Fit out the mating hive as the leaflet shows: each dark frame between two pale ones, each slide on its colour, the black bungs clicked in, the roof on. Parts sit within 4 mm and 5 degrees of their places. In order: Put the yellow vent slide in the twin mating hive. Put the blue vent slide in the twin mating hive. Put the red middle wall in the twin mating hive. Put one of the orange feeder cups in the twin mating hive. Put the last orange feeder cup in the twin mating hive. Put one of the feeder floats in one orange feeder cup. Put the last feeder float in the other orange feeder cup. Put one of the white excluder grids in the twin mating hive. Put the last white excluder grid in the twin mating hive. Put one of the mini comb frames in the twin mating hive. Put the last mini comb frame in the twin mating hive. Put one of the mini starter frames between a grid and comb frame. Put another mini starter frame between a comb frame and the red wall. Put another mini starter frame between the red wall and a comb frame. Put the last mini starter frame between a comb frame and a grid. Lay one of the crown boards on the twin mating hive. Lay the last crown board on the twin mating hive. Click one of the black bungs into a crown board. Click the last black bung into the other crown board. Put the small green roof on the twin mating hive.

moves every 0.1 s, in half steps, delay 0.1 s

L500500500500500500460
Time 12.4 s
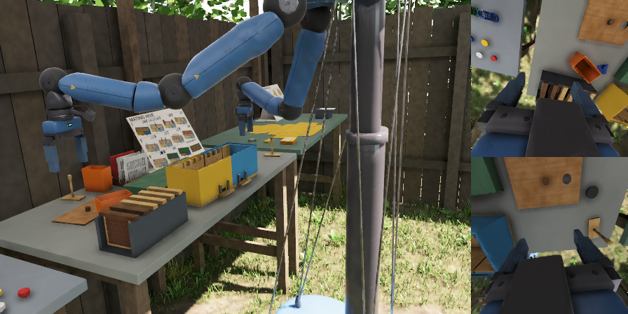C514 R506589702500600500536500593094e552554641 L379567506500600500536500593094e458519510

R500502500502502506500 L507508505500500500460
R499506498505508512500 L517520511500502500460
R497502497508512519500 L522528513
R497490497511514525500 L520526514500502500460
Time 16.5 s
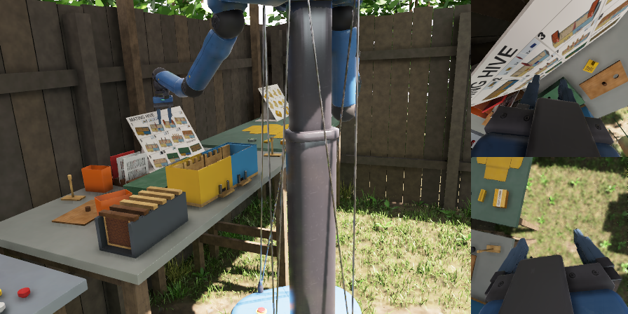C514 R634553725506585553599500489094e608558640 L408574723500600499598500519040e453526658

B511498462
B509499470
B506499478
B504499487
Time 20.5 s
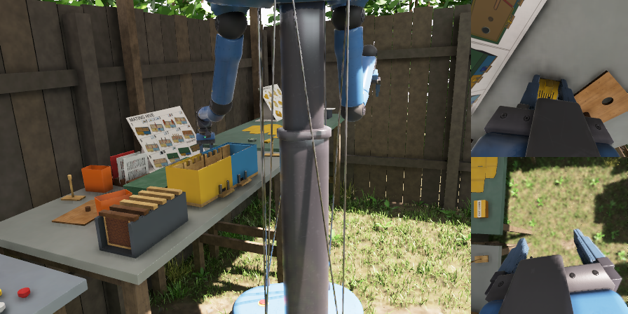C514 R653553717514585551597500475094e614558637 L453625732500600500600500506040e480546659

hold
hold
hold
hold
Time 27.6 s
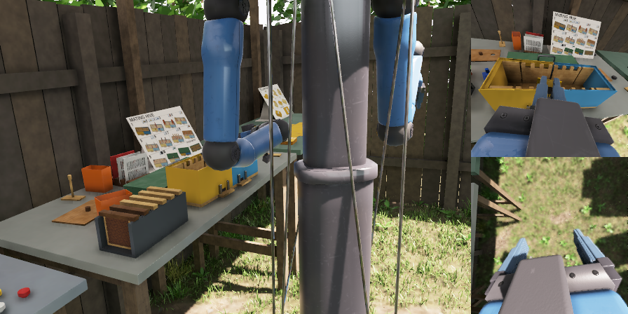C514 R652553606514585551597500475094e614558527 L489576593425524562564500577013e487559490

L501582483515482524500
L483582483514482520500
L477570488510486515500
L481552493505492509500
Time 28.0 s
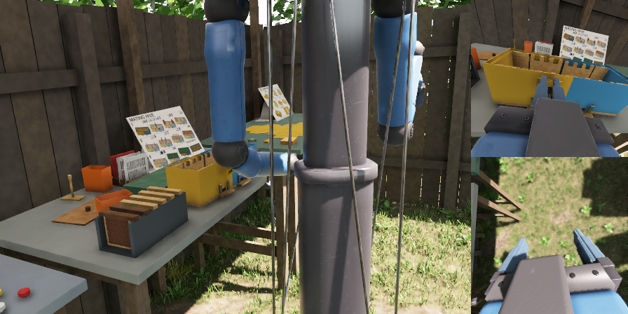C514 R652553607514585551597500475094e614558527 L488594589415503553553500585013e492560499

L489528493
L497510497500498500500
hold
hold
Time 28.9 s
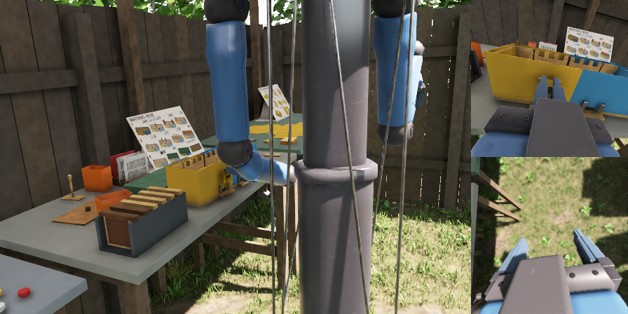C514 R652553607514585551597500475094e614558527 L486599589414500551551500586013e495560503

L477508517
L483512511
L492512506
L498514501
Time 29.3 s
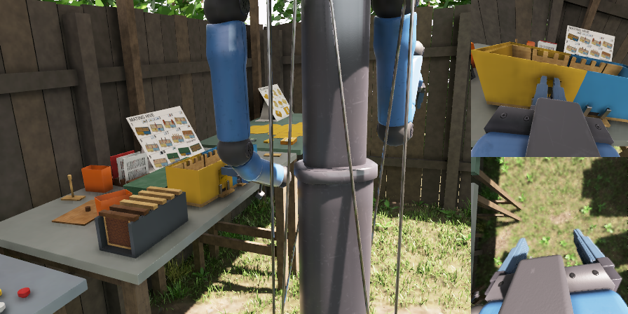C514 R652553607514585551597500475094e614558527 L481601592414500551551500586013e496560503

L500516500
L500516500
L500516500
L500516500
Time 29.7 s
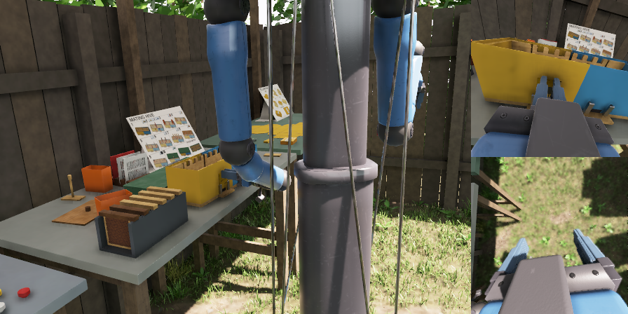C514 R652553607514585551597500475094e614558527 L481605592414500551551500586013e497560505

L500518500
L500518500
L502518499
L502516499
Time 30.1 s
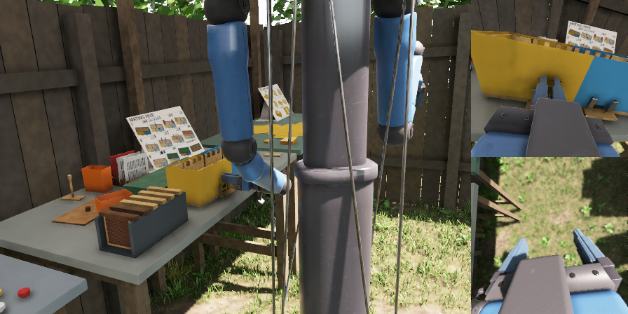C514 R652553607514585551597500475094e614558527 L481609592414500551551500586013e498560508

L500510500
L499504498499500498500
hold
hold
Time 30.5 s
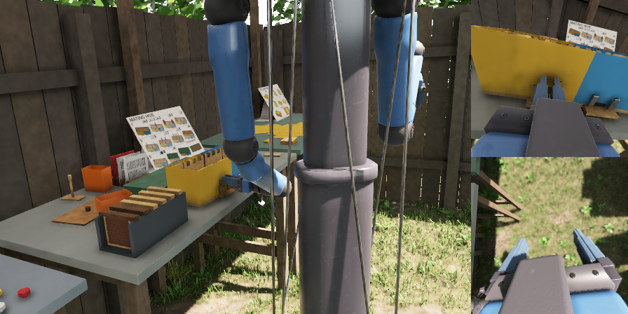C514 R652553606514585551597500475094e614558527 L481610592414500551551500586013e499560509

L499504498499500498510
L499504498499500498507
hold
hold
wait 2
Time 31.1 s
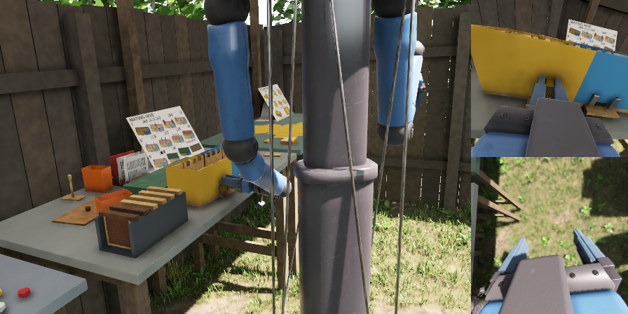C514 R652553606514585551597500475094e614558527 L481610592414500551551500586020e499560509

L498500501500500500500
hold
hold
L514490491
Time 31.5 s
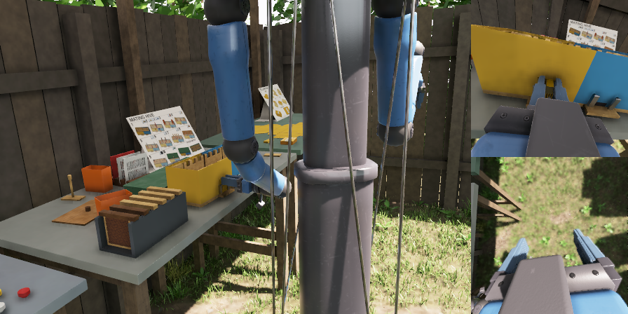C514 R652553606514585551597500475094e614558527 L481610592414500551551500586020e499560509

L527478485
L524460485499500498500
L515444487498498494500
L502426487494496490500
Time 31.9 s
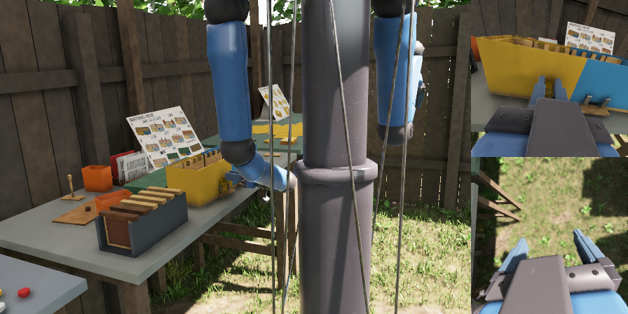C514 R652553607514585551597500475094e614558527 L486604589414502551551500586020e497560506

L490412488491494484520
L476410481488492476500
L464418473485492473500
L454436471485490470500
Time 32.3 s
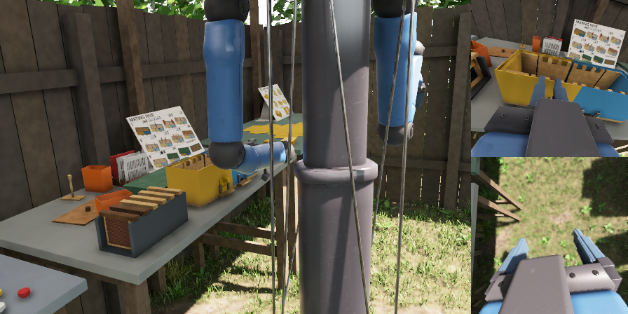C514 R652553607514585551597500475094e614558527 L483585586413519546547500588022e490560495

L446456470485490470500
L441470471487490469500
L437482472487490469500
L433490473487490469500
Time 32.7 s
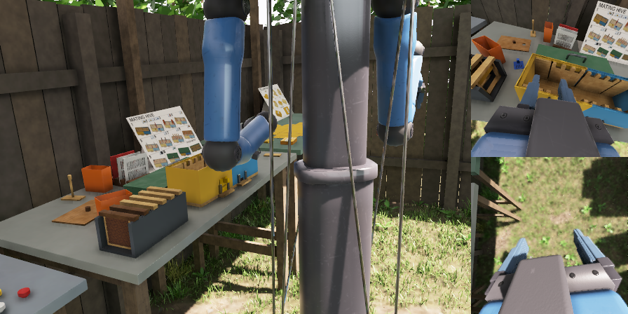C514 R652553607514585551597500475094e614558527 L470577579418544537541500591040e487558485

L432496476487490469500
L431502477489490468500
L428508480490490469500
L428512483490490469500
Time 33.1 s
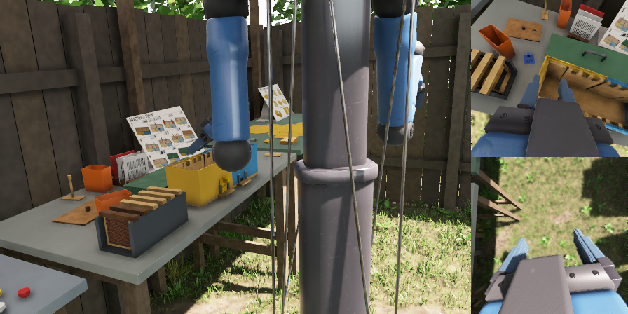C514 R652553606514585551597500475094e614558527 L455576574430566525534500594040e494558482

L427516485490490467500
L427520485490490467500
L429522487490490467500
L430526488490490467500
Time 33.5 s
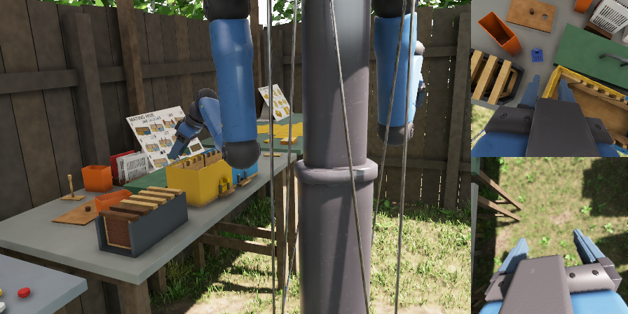C514 R652553607514585551597500475094e614558527 L439580571447584515527500596040e500559492

L433528489491490468500
L437530490493490467500
L438530492494490465500
L441534492494490465500
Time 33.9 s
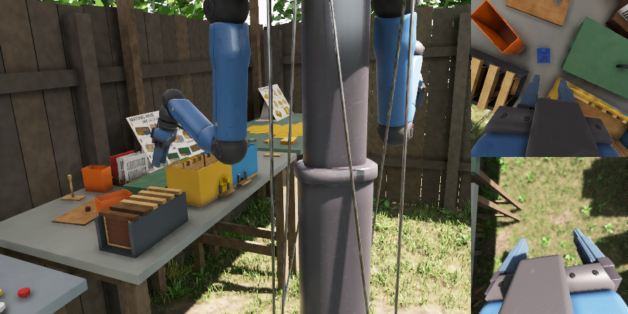C514 R652553607514585551597500475094e614558527 L424587569470595506520500598040e492560507

L447536493493490467500
L452538493494490465500
L456542495497490466500
L462544495497492466500
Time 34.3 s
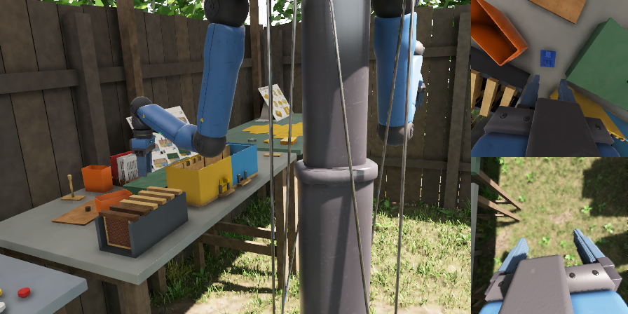C514 R652553607514585551597500475094e614558527 L413596568496600501512500599040e477557518

L469546495496492467500
L476546494498490467500
L485544494498490467500
L493534495499492474500
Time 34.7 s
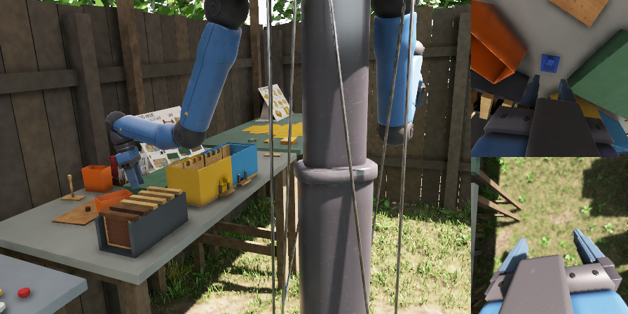C514 R652553607514585551597500475094e614558527 L406606567522597499505500600040e463551524

L500522497500494482500
L502510499499498490500
L501502502500500497500
hold
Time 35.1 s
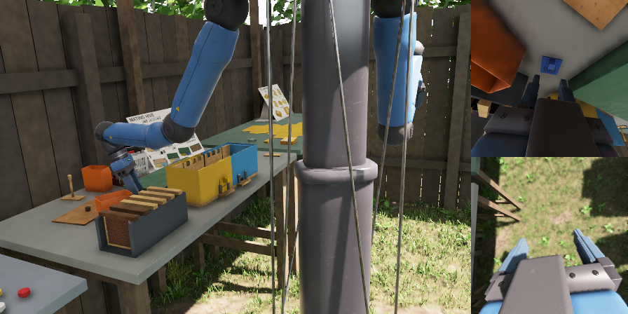C514 R652553607514585551597500475094e614558527 L406610567534594499502500600040e455547527

hold
hold
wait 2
L487520500
L477540501500502500500
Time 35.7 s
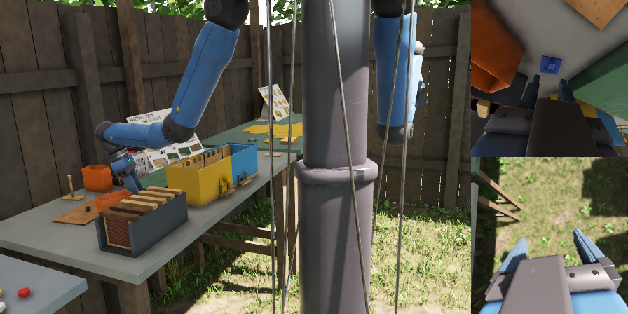C514 R652553607514585551597500475094e614558527 L406610567534594499502500600040e455547527

L479550500
L486550499
L494540500
L497526500
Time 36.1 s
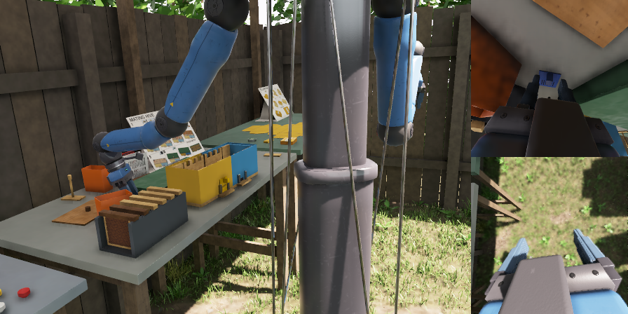C514 R652553607514585551597500475094e614558527 L402620567535594499503500600040e448542530

L500512500
L500502500
hold
L500500500500500500460
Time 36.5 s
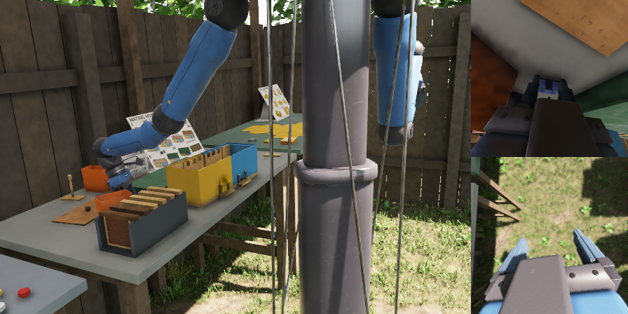C514 R652553607514585551597500475094e614558527 L402624567534594499503500600040e447541531

hold
hold
hold
hold
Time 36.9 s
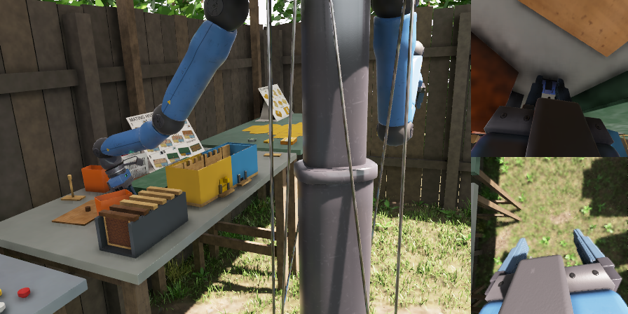C514 R652553607514585551597500475094e614558527 L402624567534594499503500600021e447541531

hold
hold
hold
L500476500500502503500
L498448504499502508500
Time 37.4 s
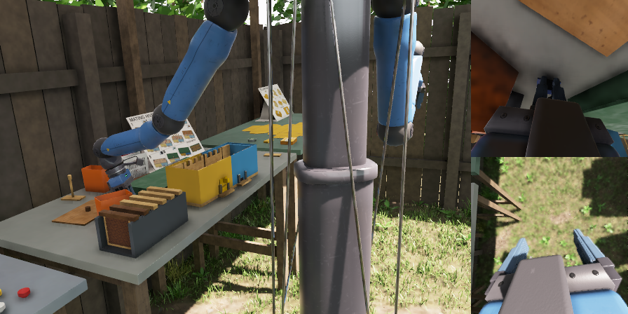C514 R652553607514585551597500475094e614558527 L402624567534594499503500600013e447541531

L501426517500506518500
L506410532501508526500
L512404545502510530500
L518410553502512533500
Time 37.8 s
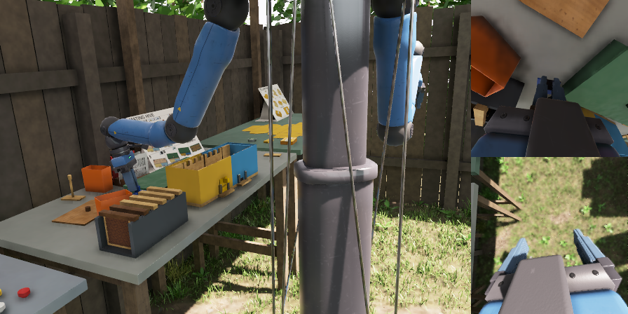C514 R652553606514585551597500475094e614558527 L402606572519598499508500600013e456547528

L526416559503512534500
L533420561504510533500
L540424560506510535500
L546430558506512535500
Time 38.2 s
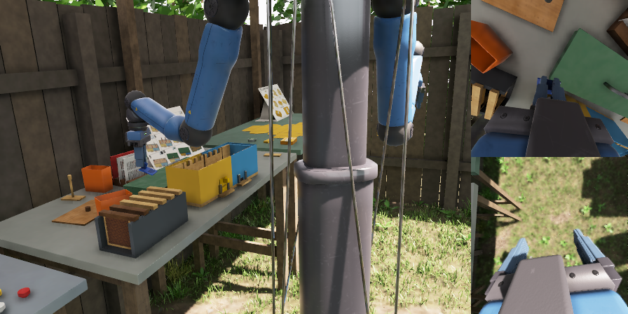C514 R652553607514585551597500475094e614558527 L409588585493600501516500599013e467551530

L554436554506512535500
L560442552507512536500
L564446548508512535500
L569450544510512533500
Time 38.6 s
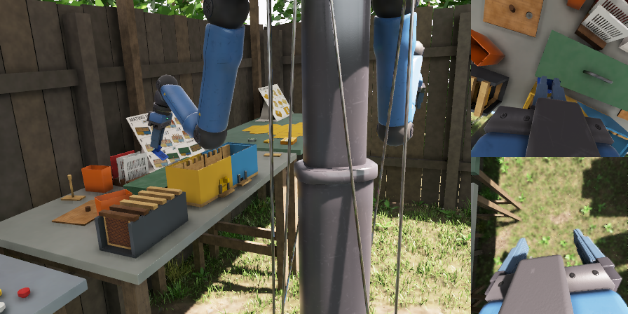C514 R652553607514585551597500475094e614558527 L421574596466594508525500597013e477554531

L573454540510512533500
L579458538510512533500
L584462534511512532500
L587466529511510532500
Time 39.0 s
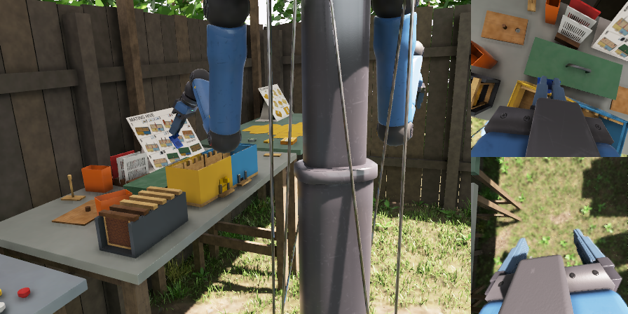C514 R652553607514585551597500475094e614558527 L438564605445581519534500594013e488556527

L591470528513510534500
L594474525514512532500
L599478521514512532500
L601484520514512532500
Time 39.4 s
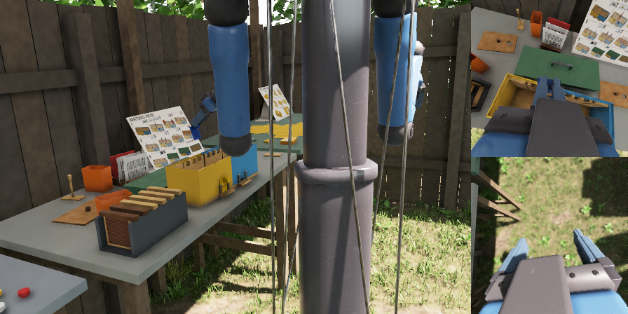C514 R652553607514585551597500475094e614558527 L459558610429563532541500591013e496558521

L602492519515512530500
L604502517513512528500
L601516514512508524500
L598530514510506518500
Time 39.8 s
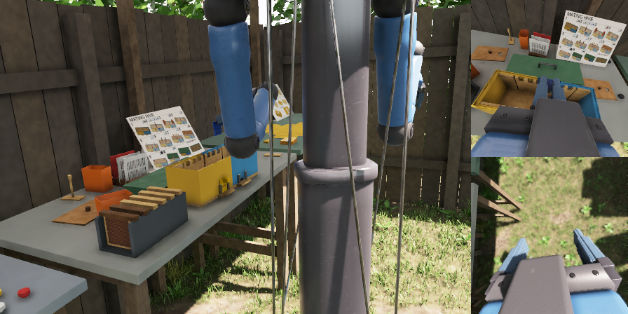C514 R652553607514585551597500475094e614558527 L482557613420541544549501587013e500559517

L588550515506504510500
L574570513
L554588512
L537598510
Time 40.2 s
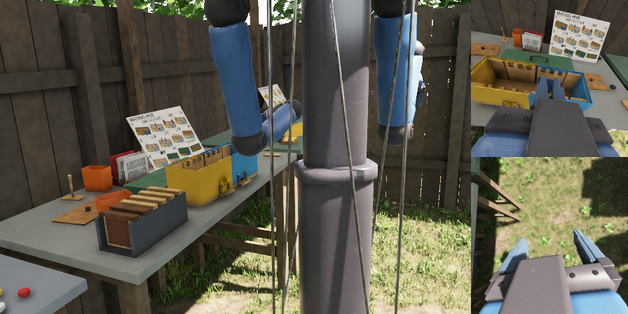C514 R652553607514585551597500475094e614558527 L500570616419533548551500586013e506558520

L522604508
L512602505
L504586502
L503564500
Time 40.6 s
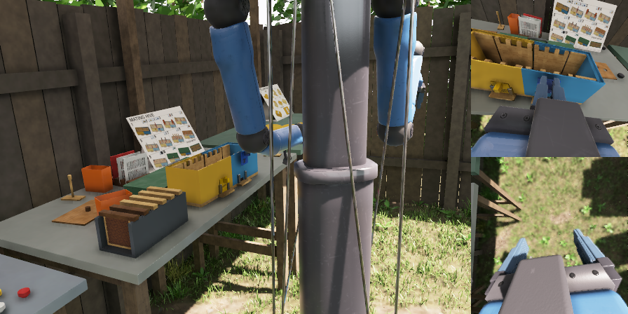C514 R652553607514585551597500475094e614558527 L505592618418533548551500586013e509557524

L502534499
hold
hold
hold
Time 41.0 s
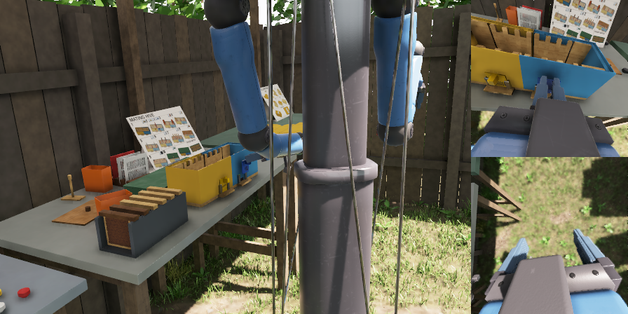C514 R652553607514585551597500475094e614558527 L505598618419534548551500586013e510556525

hold
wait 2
L485498507499500498500
L475496513496500495500
L476500512
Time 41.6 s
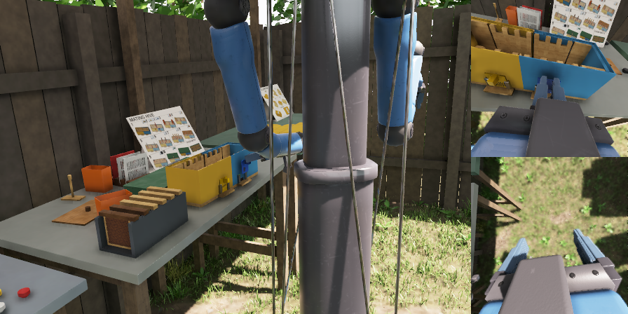C514 R652553607514585551597500475094e614558527 L504598618419534548551500586013e510556525

L484506509500500497500
L491512505
L498512501
L498514501
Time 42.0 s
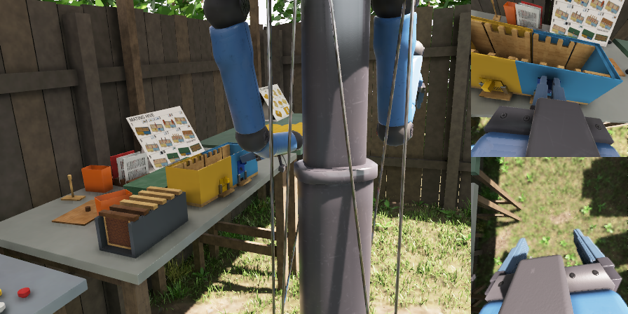C514 R652553606514585551597500475094e614558527 L500599620420537547551500586013e509556526

L498516501
L498518501
L499518498
L497518500
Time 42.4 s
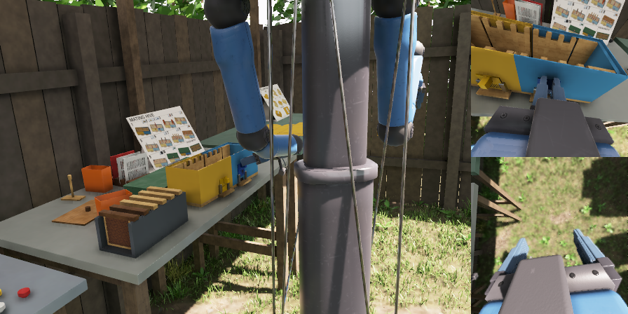C514 R652553607514585551597500475094e614558527 L500603620420537547551500586013e509556527

L498518501
L498518501
L498516501
L498510501
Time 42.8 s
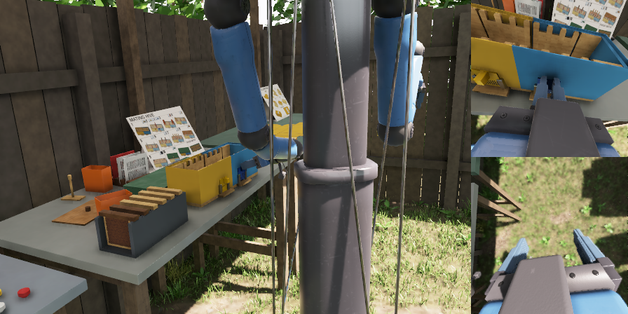C514 R652553606514585551597500475094e614558527 L500607620420537547551500586013e510555528

hold
hold
L497502500499500498510
L497502500499500498507
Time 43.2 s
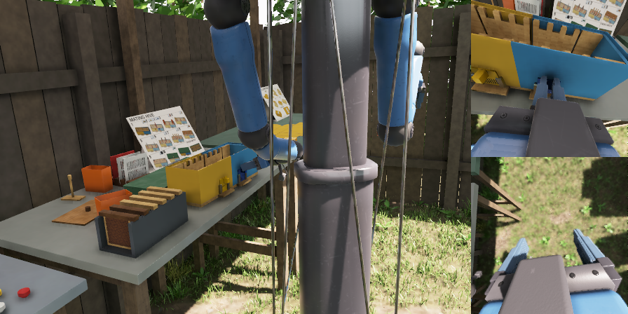C514 R652553606514585551597500475094e614558527 L500608620420537547551500586013e510555529

hold
hold
hold
L500500500
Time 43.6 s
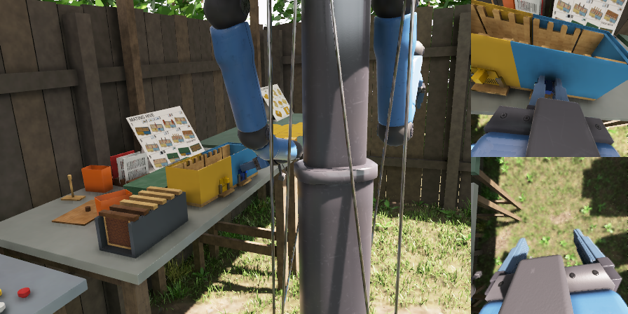C514 R652553607514585551597500475094e614558527 L500608620420537547551500586020e510555529

L502500499
hold
hold
hold
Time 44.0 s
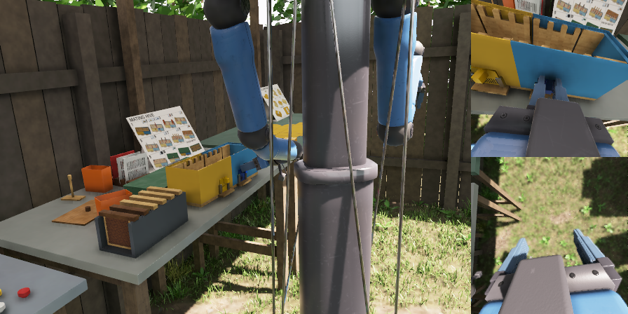C514 R652553607514585551597500475094e614558527 L500608620420537547551500586020e510555529

L514488491
L527474485
L525458487499504498500
L514444491497508497512
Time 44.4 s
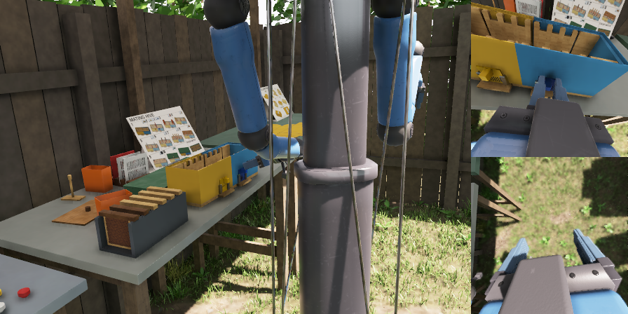C514 R652553607514585551597500475094e614558527 L503604618420538547551500586020e510556527

L496426498496514493500
L477410504495522491500
L457414505491528489500
L441426505490530488500
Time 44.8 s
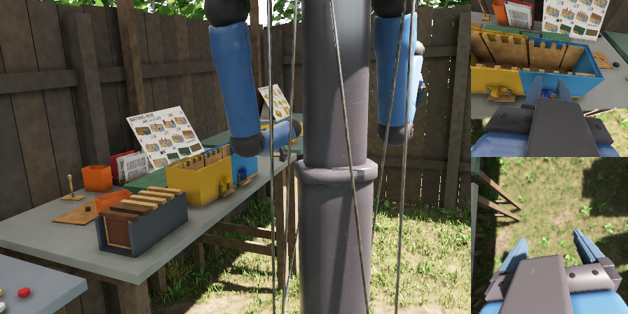C514 R652553607513585551597500475094e614558527 L501587618430544556562500578032e504558518

L434444506488532489500
L429458505488534489500
L424470504488534489500
L422478503487532490500
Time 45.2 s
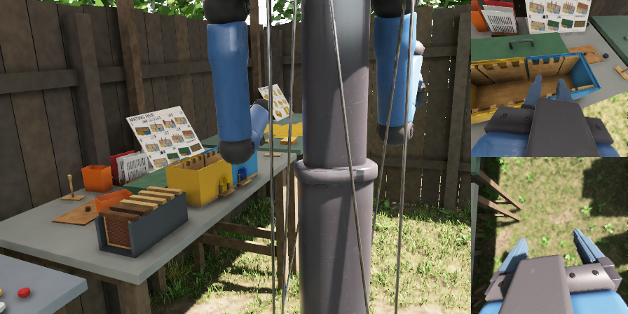C514 R652553607514585551597500475094e614558527 L486576619450556566580500560032e497560506

L420486505486532493500
L419492503486534493500
L418496502485534494500
L420498502485532494500
